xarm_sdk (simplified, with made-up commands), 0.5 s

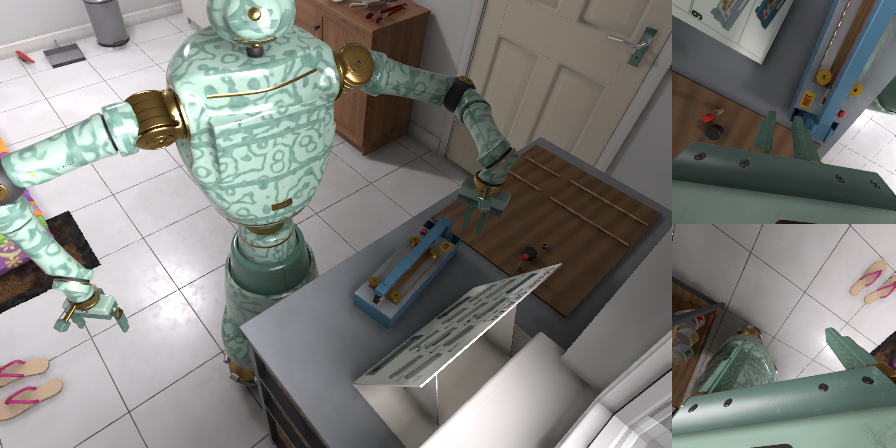R 102 -523 682, 0 0 -100, -56 -83 0, 110. L 450 393 949, 5 -8 -100, -88 -47 -1, 24. Base. Camera 952 -321 1798, -58 35 -73, 49 87 3
right.set_servo_cartesian([102.4, -523.0, 682.2, -180.0, -0.2, -34.1])
right.set_gripper_position(850)
left.set_servo_cartesian([449.8, 392.6, 948.8, -179.4, -5.5, -62.3])
left.set_gripper_position(182)
base.move(0.0, 0.0, 0.0)

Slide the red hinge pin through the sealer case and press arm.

right.set_servo_cartesian([102.6, -523.3, 682.1, -180.0, -0.2, -34.1])
left.set_servo_cartesian([539.9, 505.6, 925.9, -179.8, -14.6, -48.9])
